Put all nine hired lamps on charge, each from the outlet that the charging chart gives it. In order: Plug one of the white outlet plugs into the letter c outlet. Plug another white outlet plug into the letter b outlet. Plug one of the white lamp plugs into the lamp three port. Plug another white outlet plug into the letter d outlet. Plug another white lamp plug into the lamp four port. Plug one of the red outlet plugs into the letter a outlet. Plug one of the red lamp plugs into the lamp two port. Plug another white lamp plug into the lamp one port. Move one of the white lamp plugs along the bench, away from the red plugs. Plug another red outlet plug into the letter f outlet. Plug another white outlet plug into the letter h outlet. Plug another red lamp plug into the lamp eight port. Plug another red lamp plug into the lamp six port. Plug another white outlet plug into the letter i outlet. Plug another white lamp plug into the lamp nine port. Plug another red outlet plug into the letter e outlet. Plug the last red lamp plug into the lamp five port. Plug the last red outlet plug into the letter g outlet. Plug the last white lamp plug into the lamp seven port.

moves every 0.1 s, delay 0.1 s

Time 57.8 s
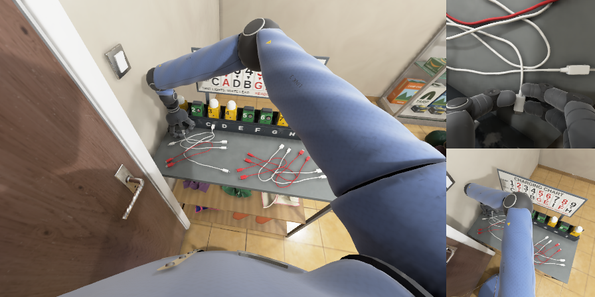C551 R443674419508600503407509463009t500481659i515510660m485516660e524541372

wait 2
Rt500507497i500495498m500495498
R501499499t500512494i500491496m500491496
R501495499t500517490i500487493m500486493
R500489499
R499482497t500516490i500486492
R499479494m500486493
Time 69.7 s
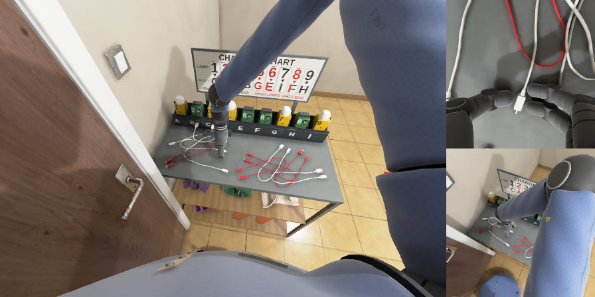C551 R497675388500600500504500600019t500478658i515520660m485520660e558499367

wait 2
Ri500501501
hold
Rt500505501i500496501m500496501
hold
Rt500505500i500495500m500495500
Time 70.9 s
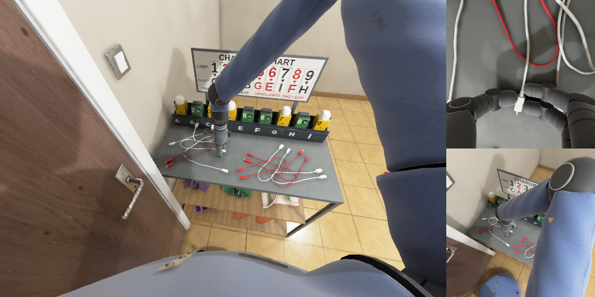C551 R497674388500600500512500599008t500484659i515513661m485514661e559500368

Rt500509495i500494496m500492496
Rt500515492i500490494m500487494
R499495498500501500500t500516491i500488493m500486493
R499484498500503500500e515501500
R499477499500511500500i500489494e525502500
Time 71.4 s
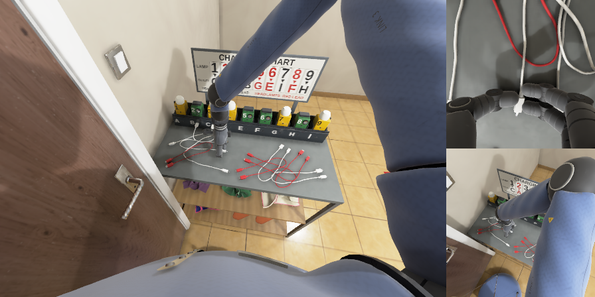C551 R497674388500600500513500599003t500486657i515510659m485513660e559500367

R499478499500525500500t500510495i500491496m500489495e525504500
R498481499500536500500t500512494i500490495m500488494e531517503
R497482500500541499500t500513492i500489494m500486493e531521504
R497484501500543499500t500515491i500487493m500485492e522516503
R496486501500544500500e514510501
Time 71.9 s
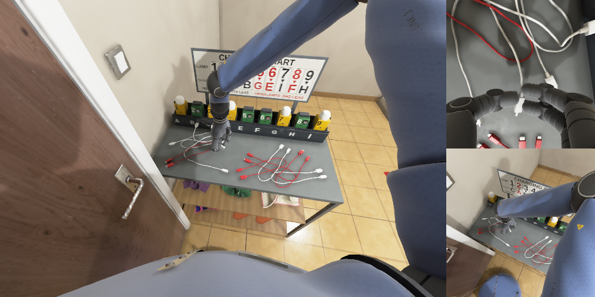C551 R496663388500600500558500581003t500486658i515510660m485514661e575504368

R494487501501544500500
R494488501501544499500t500515491m500484492
R493489501500544500500
R492491502500544500500
R492492502500544500500e502512503
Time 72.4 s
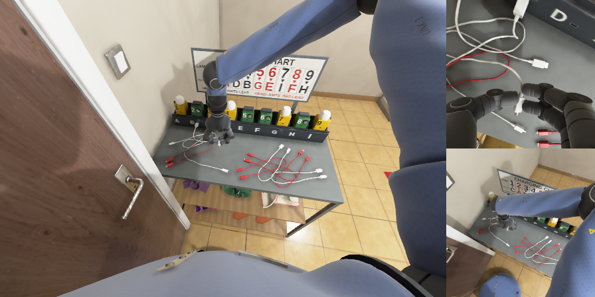C551 R494656390500600500600500503003t500486658i515510660m485513661e582510369

R491492502500544500500
R491492502501544499500
R491494501501544499500
R490495500500544500500e498515504
R490495500500544500500e500512503
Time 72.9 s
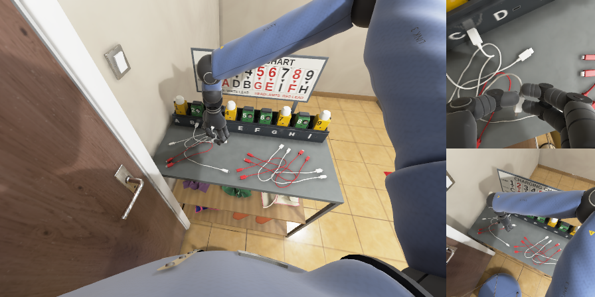C551 R490653391501600500570500428003t500486658i515510660m485513661e582517370

R491495499501544499500e496505502
R491496499501543499500e495504502
R490495500500542500500e495510503
R491496500500542500500e499513503
R491496503500544500500
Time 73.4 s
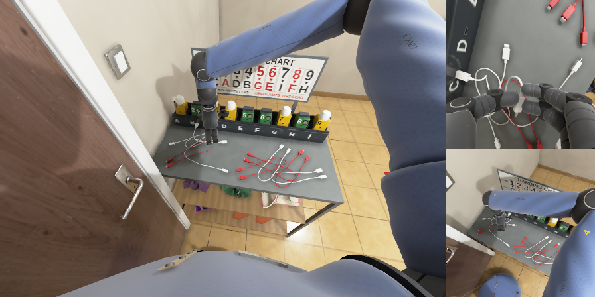C551 R485651391501600500496500400003t500486658i515510660m485513661e580521372

R493496509500544500500
R494496515500544500500e494506502
R496496518500544499500e490495501
R496496520501544499500e494500501
R498497522501544500500e496508502
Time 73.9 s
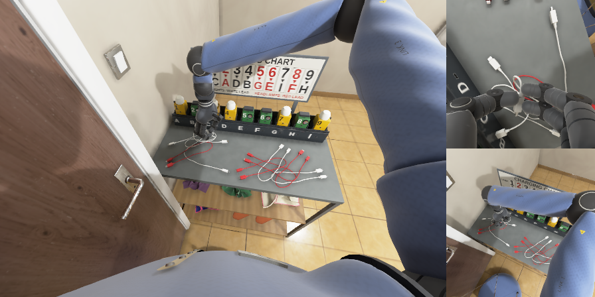C551 R482650397501600499429500430003t500486658i515510660m485513661e577523372

R501499522500543500500e498509502
R502499522500541500500e498504501
R502501522501535500500e494496500
R503500525501525500500e494496500
R504500525501514500500
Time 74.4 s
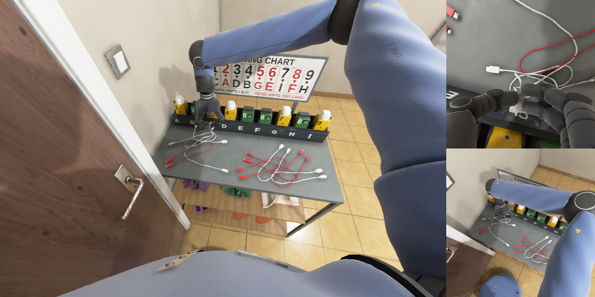C551 R483650410500600499400500499003t500486658i515510660m485513661e575524373

R503501521501506500500
R502501515
Rt500512493i500490494m500487493
Rt500511494i500491495m500488494
R499498499
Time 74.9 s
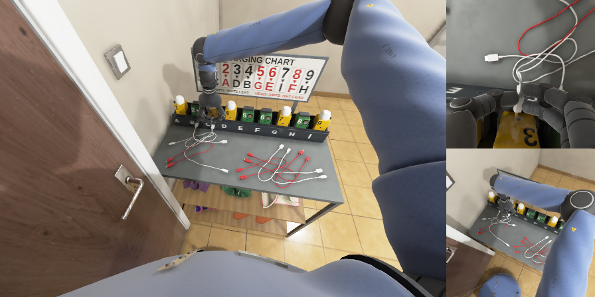C551 R485651419500600499401500513003t500486658i515510660m485513661e574525373

R499498499500500500500
R499499499
hold
R499500500501499500500
R498500500502498500500
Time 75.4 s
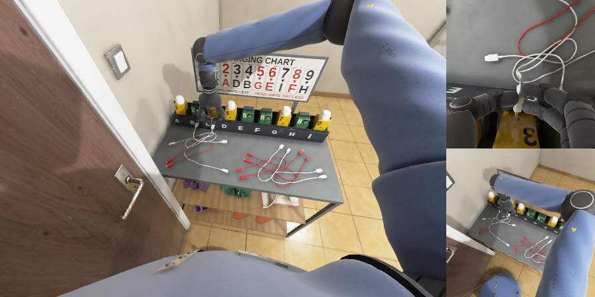C551 R485651420500600499401500512003t500486658i515510660m485513661e574525373

R498500500503497499500
R498500501504496499500
R498499503
R500499504
R500499504
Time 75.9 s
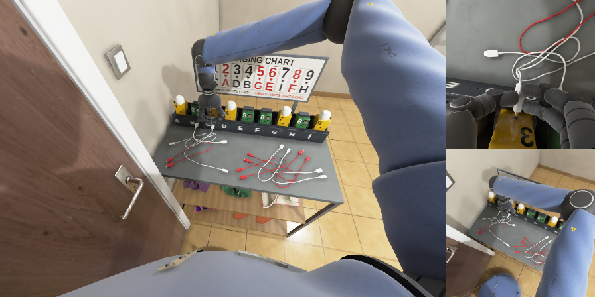C551 R484651421501600504400500507003t500486658i515510660m485513661e573524373

R500499504
R500498504
R501498505t500513493i500490494m500487493
R501498506t500515491i500488493m500485491
R501499507t500516490i500487492m500484490
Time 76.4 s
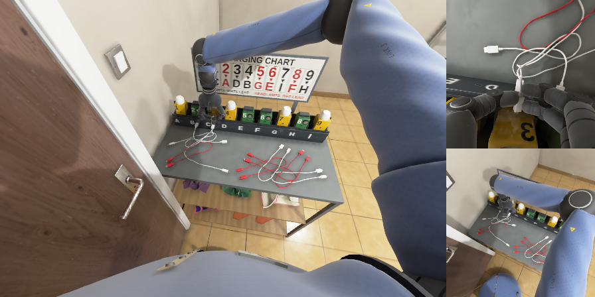C551 R485651423501600504400500507003t500486658i515510660m485513662e573524373

R501499508
R499499499
hold
hold
hold
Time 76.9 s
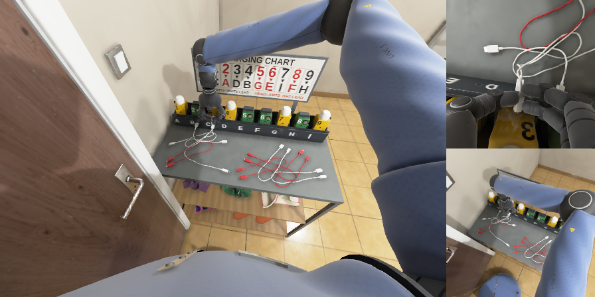C551 R485652423501600504400500507002t500486658i515510660m485513661e573525373

hold
hold
R499499499
R499499497
hold
Rt500513492i500489494m500486492
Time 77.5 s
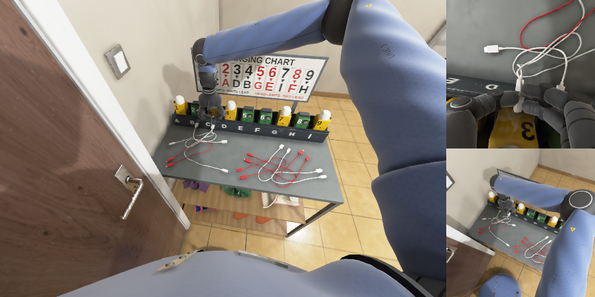C551 R485651423501600504400500508002t500486658i515510660m485513661e573525373

Rt500511494i500491495m500488494
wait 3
R499499500
R500499502
R500499504
R500499505t500512493i500490495m500487493
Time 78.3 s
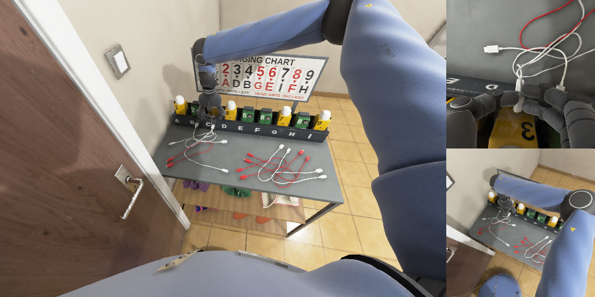C551 R485651423501600504400500507003t500486658i515510660m485513662e573525373

R500499507t500514492i500489494m500486492
R501499509t500516491i500487493m500485491
R499499500t500516490i500486492m500484491
Ri500487492m500485491
Rt500513492i500489493m500487492
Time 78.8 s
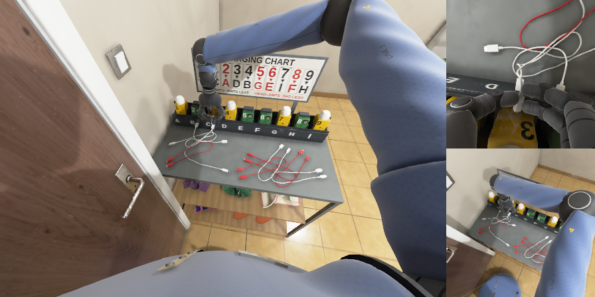C551 R485651424501600504400500508002t500486658i515510660m485513662e573525374

hold
hold
Rt500514492i500488493m500486492
hold
R500498500t500515491m500485492
R500498499
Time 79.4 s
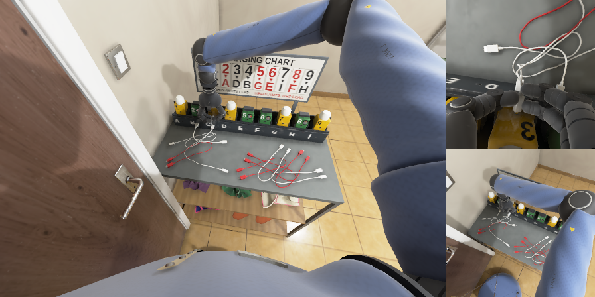C551 R485651423501600504400500508003t500486658i515510660m485513661e573525373

R499499498
hold
Rt500513493i500490494m500487493
Rt500512493
hold
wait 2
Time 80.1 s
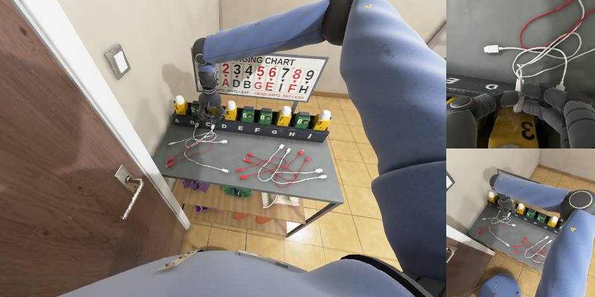C551 R485651423501600504400500508003t500486658i515510660m485513662e573525373

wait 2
R498499496
R498499494
R498499494
R498499494t500514492i500489493m500486492
R498499495t500515491i500488493m500485491
Rt500517489i500487491m500483490
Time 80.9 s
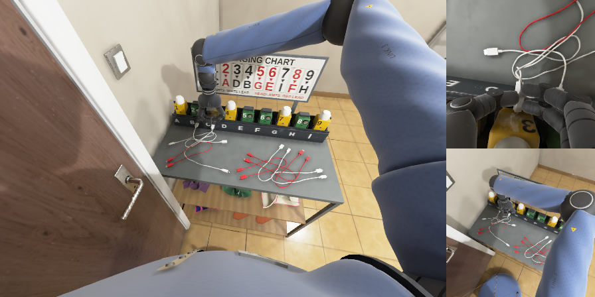C551 R484651421501600504400500508003t500486658i515510660m485513662e574525373

hold
hold
R499498498499499500500i500486492
R499498499498499500500
R499497499497499501500
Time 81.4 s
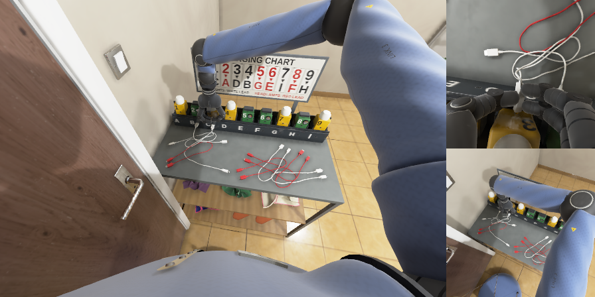C551 R485651421501600503400500507002t500487658i515510660m485513662e574525373

R499497500497498501500
R500497501497498501500t500515491i500488493m500485492
R500497501497498500500t500513493i500490494m500487493
R500497501497498500500t500511494i500491495m500489494
R499498500497498500500t500508496i500493496m500490495
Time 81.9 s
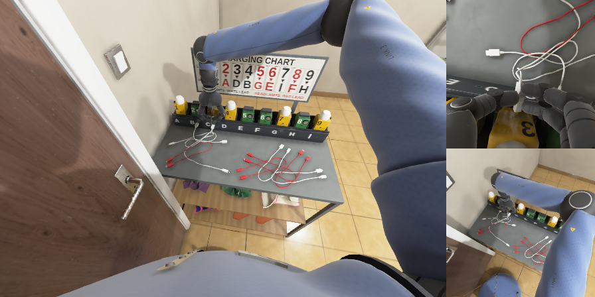C551 R485651422499600497400499504002t500486659i515510661m485513662e573526373

R500498500498499500500t500506497i500495497m500492496
Rt500504498i500497498m500494497
hold
R499499499500500500500
hold
R500499501t500506497i500496497m500493496
R500499503i500495497
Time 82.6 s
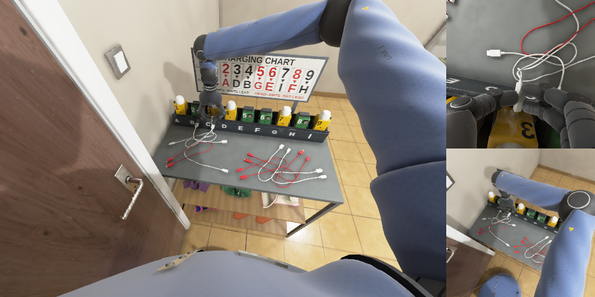C551 R485650422499600494400499502004t500486659i515510661m485513662e572526373

R500499504
R500499505t500507497m500492496
R501499507
R501499508t500508496i500493496m500491495
R501499508
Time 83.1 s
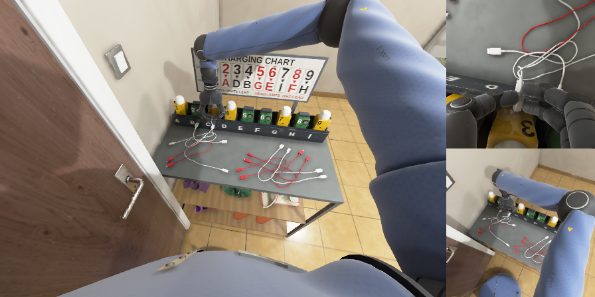C551 R485650424499600494400499502003t500486659i515511661m485513662e571526374

R501499508
R499499499t500509495m500490495
Ri500492495
hold
Rt500510494i500491495m500489494
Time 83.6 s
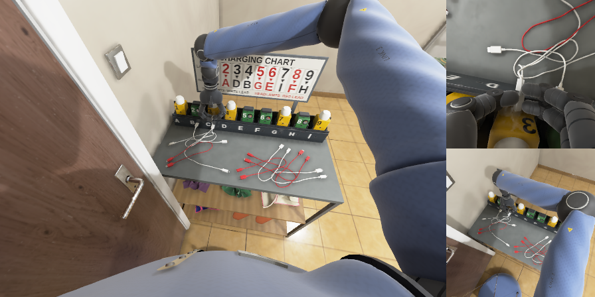C551 R485650425499600494400499502003t500486659i515510661m485513662e572527374

hold
Rt500511493i500490494
R499499499
R499499498t500512493m500488494
R499499497
Rt500513492i500489493m500487493
hold
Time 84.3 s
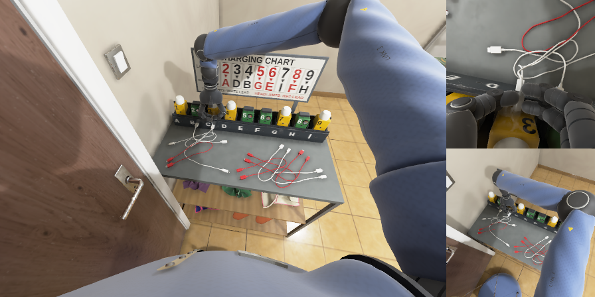C551 R485650424499600494400499502003t500486659i515510661m485513661e572526373

hold
Rm500488493
Rt500503496i500500497m500498496
Rt500489499i500513499m500511498
Rt500482501i500514499m500517499
Rt500481503i500519501m500517501
R499498499t500489502i500512501m500510501
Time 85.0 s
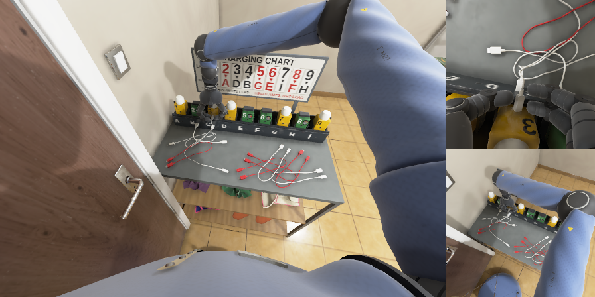C551 R485651424499600494400499502027t500474659i515521660m485524660e572526373

Rt500497501
Rt500500499i500502500
Rt500501499
Rt500501499
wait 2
R498497495
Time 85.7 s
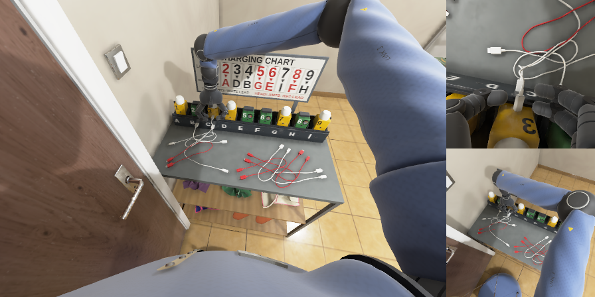C551 R485650424499600494400499502040t500468659i515531660m485531660e572526373

R496494485
R495491475500506500500
R494490467500519500500
R496492464501531499500e517508499
R501495464501538499500e521509498
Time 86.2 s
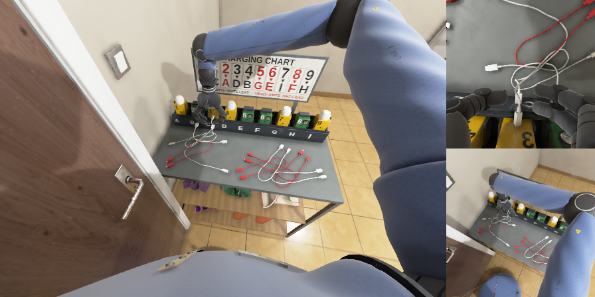C551 R484647411498600496404499528040t500468659i515531660m485531660e579527373

R505498465501540499500e522514498
R511502466500541499500e525515497
R515505470500541499500e523510496
R520508482500542498500e515488495
R522512496500541498500e507484496
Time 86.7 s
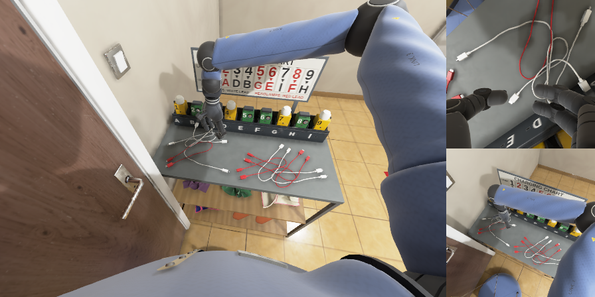C551 R489648396498600499444499583040t500468659i515531660m485531660e589530371

R520521507499534498500e507503499
R516532512499525499500e508523501
R510536510500514500500e504527502
R504533505
R500525502
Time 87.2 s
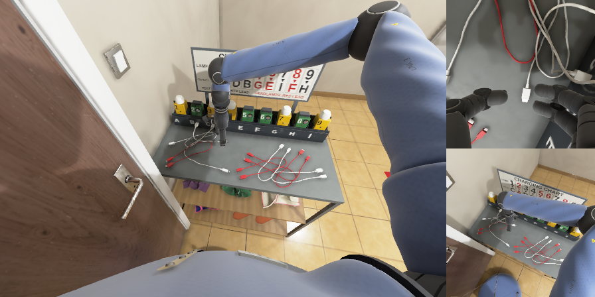C551 R498664400499600499488501599040t500468659i515531660m485531660e592535371

R498518500
R498508499
hold
hold
hold
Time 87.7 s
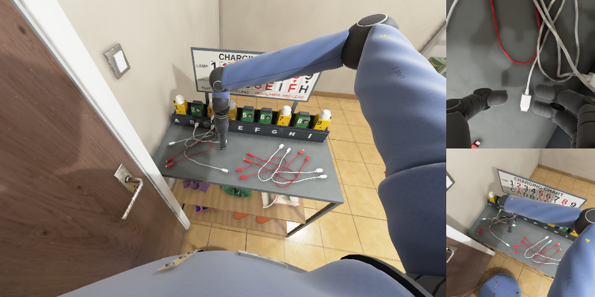C551 R498670400499600500488500599040t500468659i515531660m485531660e592539372

hold
hold
R499498500
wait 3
R501500500500500499500
R503502501
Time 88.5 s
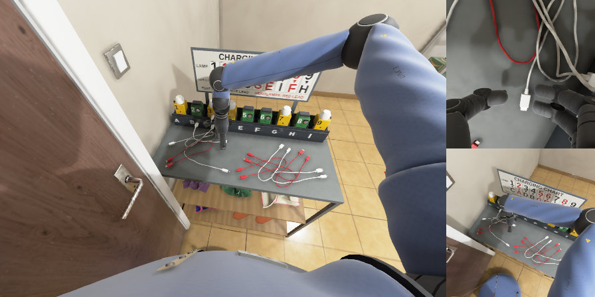C551 R498670401500600500488500599040t500468659i515531660m485531660e591539372

R502507501
R500512500
R499510499
R499504499
hold
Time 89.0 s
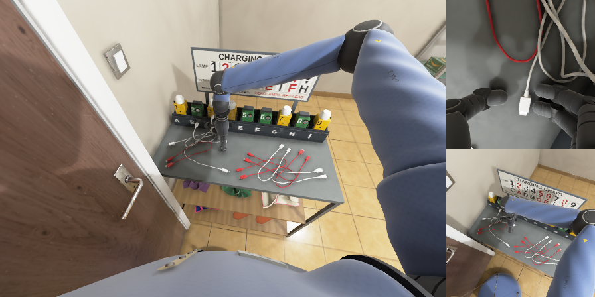C551 R499674401500600500488500599040t500468659i515530660m485530660e591542372

hold
R500501499501499500500t500505500i500495500m500495500
R500501498
R500501498i500495500m500495500e500501500
Rt500503500i500495500m500495500e498500501
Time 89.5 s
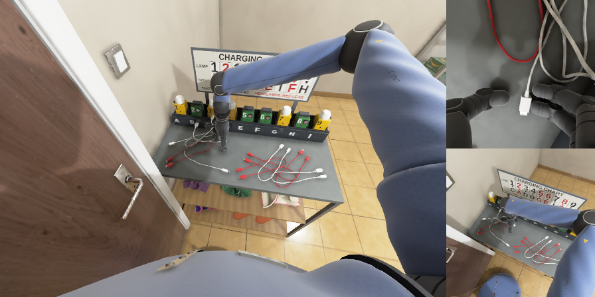C551 R499674401500600500487500599032t500472659i515527660m485527660e592542372

Ri500495500m500495500
Rt500502500
Rt500503500
Rt500501500m500498500
Rt500507497i500494498m500494498
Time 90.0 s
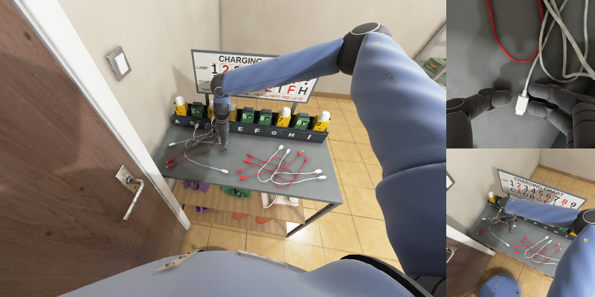C551 R499676401500600500487500599023t500476658i515521660m485521660e591544372

Rt500512494i500489495m500489495
Rt500512494i500489495m500489495
R499496499t500509496i500491497m500491497
R499486498500499500500t500508497
R499477497500495500500t500509496i500493499m500490497
